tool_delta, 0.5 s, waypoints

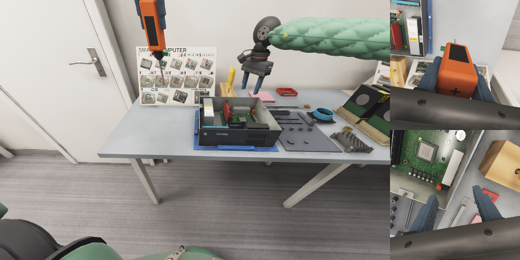R 251 258 570, -1 100 -1, -57 0 82, 56. L -114 20 459, 1 100 0, -99 1 16, 42. Base. Camera 393, 0 67 75, 100 0 0

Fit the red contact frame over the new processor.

R430553491500499411513 L500500499500500500490 B500500500
